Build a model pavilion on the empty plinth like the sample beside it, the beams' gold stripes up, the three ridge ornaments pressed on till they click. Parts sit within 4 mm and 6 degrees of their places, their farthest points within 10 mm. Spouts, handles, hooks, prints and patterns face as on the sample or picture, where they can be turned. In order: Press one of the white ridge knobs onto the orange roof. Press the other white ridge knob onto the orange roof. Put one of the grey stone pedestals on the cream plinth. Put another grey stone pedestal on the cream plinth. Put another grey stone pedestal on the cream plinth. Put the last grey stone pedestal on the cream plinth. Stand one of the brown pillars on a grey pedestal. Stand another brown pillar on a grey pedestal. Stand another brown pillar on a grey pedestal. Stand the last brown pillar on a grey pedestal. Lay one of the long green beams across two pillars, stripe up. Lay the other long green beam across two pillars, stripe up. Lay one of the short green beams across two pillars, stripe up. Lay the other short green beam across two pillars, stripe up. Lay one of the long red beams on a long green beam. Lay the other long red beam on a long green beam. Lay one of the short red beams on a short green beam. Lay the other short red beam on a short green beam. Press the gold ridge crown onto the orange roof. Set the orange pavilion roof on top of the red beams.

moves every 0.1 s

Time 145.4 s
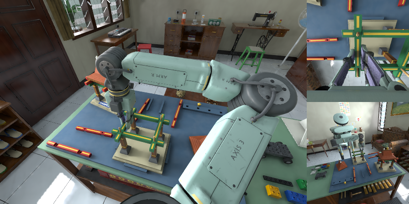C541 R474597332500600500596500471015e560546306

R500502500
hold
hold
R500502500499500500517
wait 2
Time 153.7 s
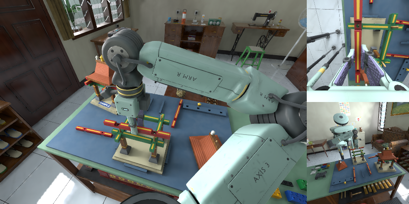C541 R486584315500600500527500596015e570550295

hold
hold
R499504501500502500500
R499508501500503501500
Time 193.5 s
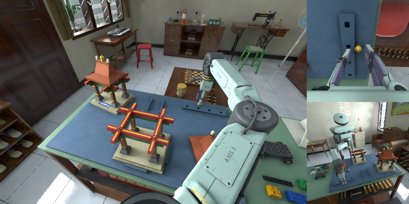C541 R572624396500600500527500596038e566567306

R500500500500500500500
R500501500
R501507500
R501513500
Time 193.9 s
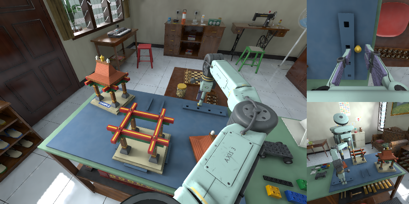C541 R572626396500600500527500596038e566568306

R501515499
R501513499
R500508500
hold
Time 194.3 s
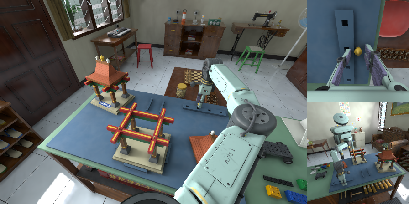C541 R573630396500600500527500596038e567571306

hold
hold
R500500500500500500462
hold
hold
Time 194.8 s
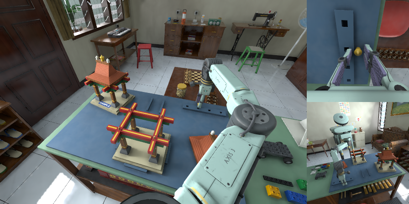C541 R573630396500600500527500596034e567571306

hold
hold
hold
hold
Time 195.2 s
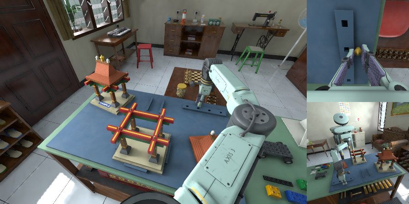C541 R573630396500600500527500596020e567571306

hold
R500498500
R500488499
R499478497500501500500
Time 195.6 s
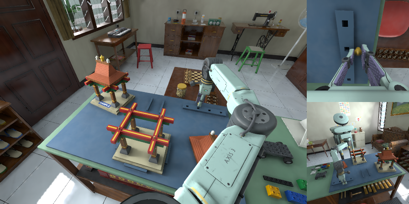C541 R572628396500600500527500596019e567570306

R498475488500505500500
R497477477500510500500
R497479466500515501500
R496480460499518501500
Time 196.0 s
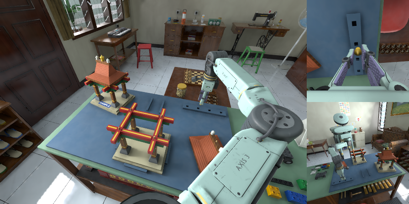C541 R571618387500600501540499592019e573563297

R495481458499519501500
R495481457499520501500
R495481457499519501500
R495481457499519501500
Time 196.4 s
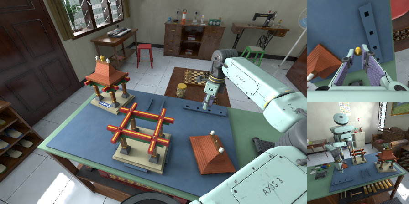C541 R569610369500600501563499577019e581557280

R495481457499520501500
R495481457499520501500
R495482458499519500500
R495482458499519500500
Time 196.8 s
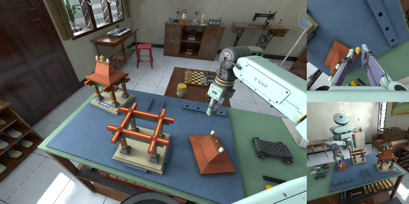C541 R567602351500600501583499556019e584550263

R495481457499519501500
R495482458499519501500
R496487460499518501500
R496492461499518501500
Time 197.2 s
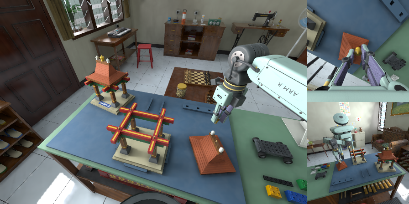C541 R565595334500600501595500532019e583544245

R496499463499517501500e498500464
R496506467499515501500e503515470
R498515477500511500500e504519479
R499519488500506500500
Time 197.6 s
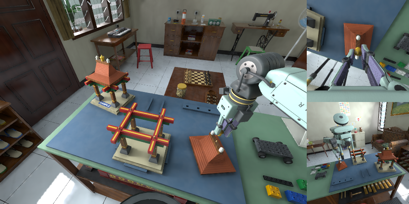C541 R563597320500600501599500511019e583548232

R500514495
hold
hold
hold
R499504500
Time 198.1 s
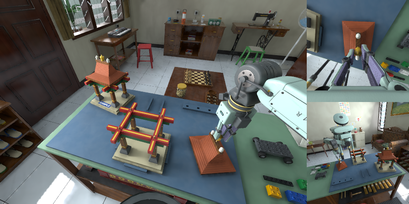C541 R564600319500600500600500509019e584549231

R499509500
R500511500
R500511501
R500512500
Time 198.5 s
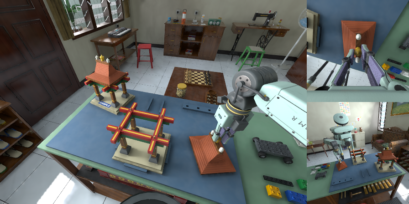C541 R563605319500600500600500509019e584551231

R500512500
R500511500
hold
hold
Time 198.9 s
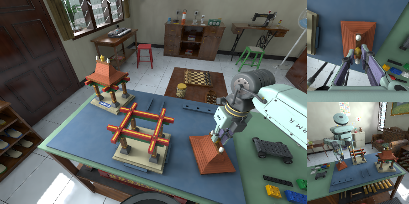C541 R563606319500600501600500509019e584552231

hold
R500503499
R500496499
R500495499
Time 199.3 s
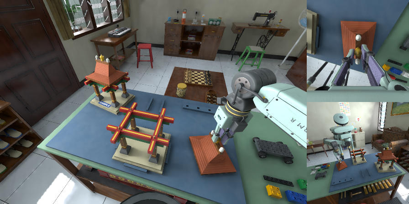C541 R563605319500600500600500509019e584551231

R500496500499500500500
hold
hold
hold
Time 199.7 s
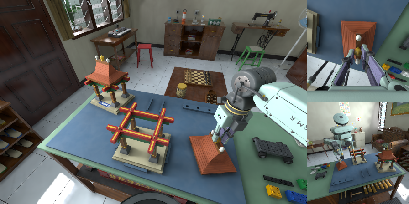C541 R563605319500600500600500509019e584551231

R500501500
R500504500
hold
hold
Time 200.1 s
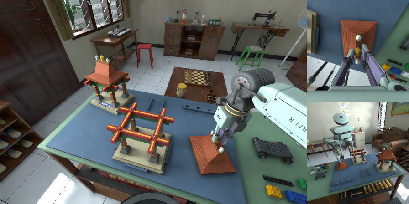C541 R563606319500600500600500509019e584551231

R500500500500500500540
R500500500500500500540
R500500500500500500540
R500500500500500500540
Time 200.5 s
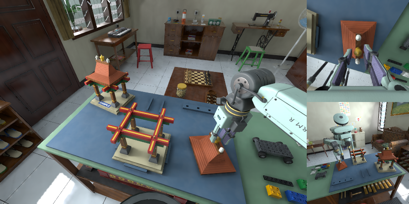C541 R563605319500600500600500509037e584551231

R500500500500500500540
R500500500500500500540
R500500500500500500540
R500500500500500500540
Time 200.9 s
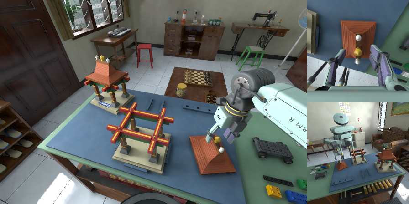C541 R563605319500600500600500509072e584551231

R500501500500500500540
R500501500500500500533
R500500500
hold
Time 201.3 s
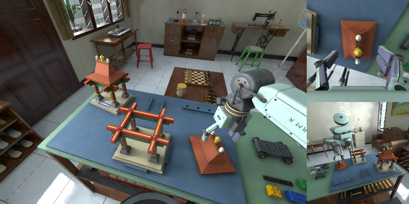C541 R563606319500600500600500509107e584551231

hold
hold
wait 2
R500498500
R500489500
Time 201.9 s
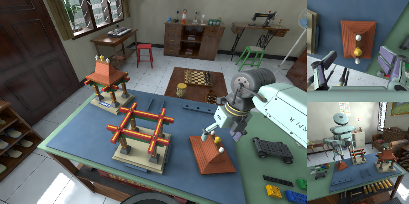C541 R563605319500600500600500509110e584551231

R500479500
R500477500500502500500
R500481500500505500500
R500489500500509500500
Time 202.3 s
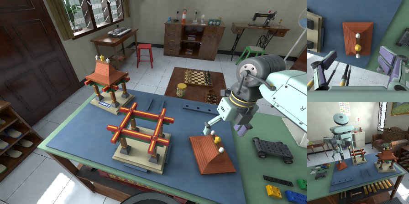C541 R563596319500600500600500504110e583547231

R500496500499513500500
R500499500499516500500
R500500500500516500500
R500500500500516500500e502503499
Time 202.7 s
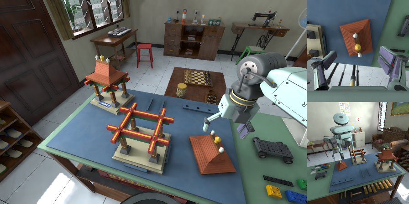C541 R563595319500600500598500481110e581544231

R500500500500516500500e505510502
R500500501500516500500
R500500500500517500500
R499500500500518500500
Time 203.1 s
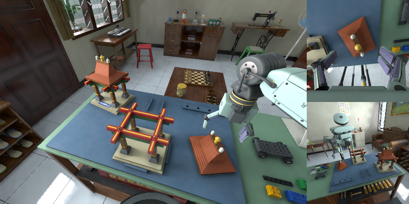C541 R563596319500600500590500457110e582545232

R500500500500518500500e498496499
R500500500500519500500e503507501
R500500500500519500500e504509501
R500500500500519500500
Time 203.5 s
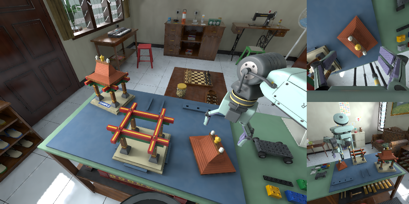C541 R563596319499600500575500434110e582546232

R500500500500519500500
R500500500500519500500e499497499
R500500500500519500500e504508502
R499500501500518500500
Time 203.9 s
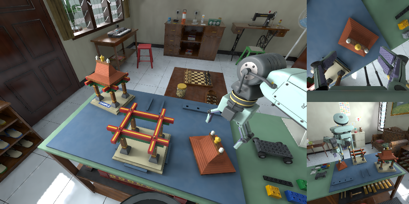C541 R563596319499600500553500415110e582546232

R500500500500517500500
R500500500500516500500
R500500500500515500500e498497499
R500500500500516500500e501503501
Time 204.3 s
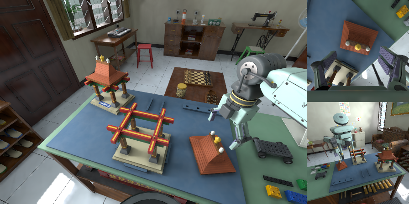C541 R563596319499600500531500405110e582544231

R500500500500516500500e504510502
R500500500500515500500
R500502500500514500500
R500507500500509499500
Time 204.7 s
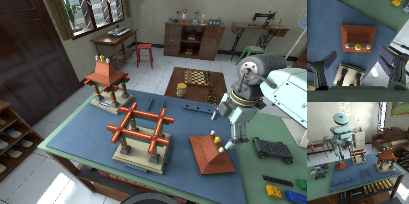C541 R563596319499600500510500400110e582545232

R500511500500504500500
R500509501500501500500
R500503500
hold
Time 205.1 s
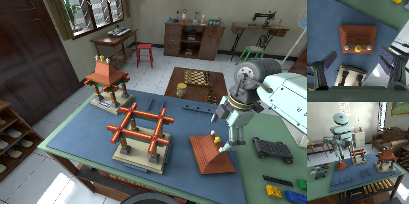C541 R563599319500600500508500400110e582546232

hold
R500508500
R500518500e504510501
R500526500e506515500
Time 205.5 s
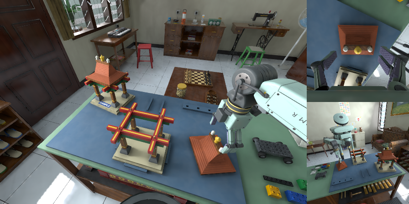C541 R563604319500600500508500400110e583548231

R500529500
R500526500
R500518500
R500508500
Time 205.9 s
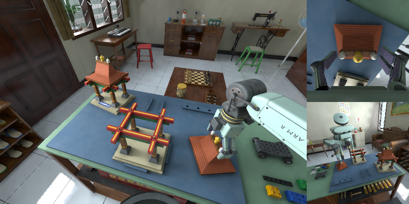C541 R563614319500600500508500400110e585553232

hold
hold
R500500500501499500460
R500500500501499500460
R500500500500500500460
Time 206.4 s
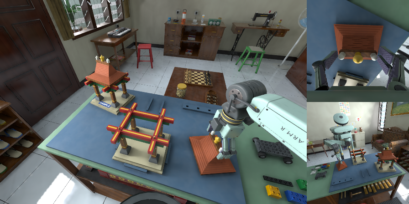C541 R563614319500600501509501400104e585554231

R500500500500501500460
R500500500500500500460
R500500500500500500490
R500500500500500500490
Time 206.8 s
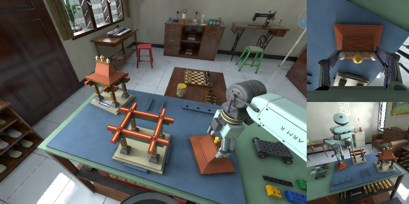C541 R563614319500600500509500400094e585554231

R500500500500500500490
R499498500
R498490498500499500500
R495478496500497500500
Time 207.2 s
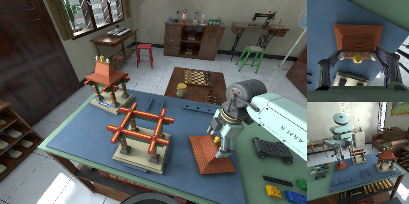C541 R563612319500600500509500400094e585553231

R490465492500494500500
R485455489500491500500
R482452490500490500500
R480451492500490500500e495486502
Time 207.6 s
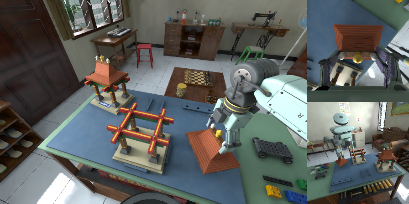C541 R557595315500600501520501402093e582546229

R478451494500490500500e498491509
R478451496500490500500e500494516
R478453499500490500500e502496522
R478456500500490500500e502497527
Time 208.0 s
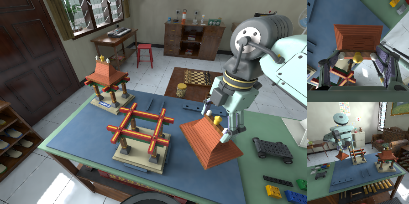C541 R548575313500600501535501406093e581543234

R476465501500489500500e500495526
R474477502500488500500e499494524
R469486504500486500500e500497529
R463491506500483501500e499498534
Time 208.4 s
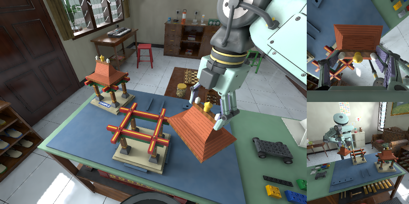C541 R536563314500600501551501414093e581541246

R461494507500482501500e497500539
R460494509500482500500e495498541
R460494510500482500500e492498544
R461495511500482500500e489496542
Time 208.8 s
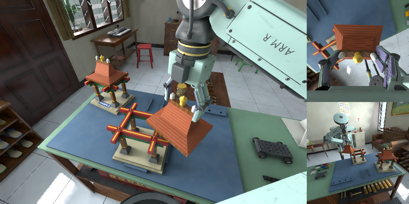C541 R519561318500600501572500431093e579540263

R461495512500482501500
R461495512500482501500
R461495513501482500500
R462496514501482500500
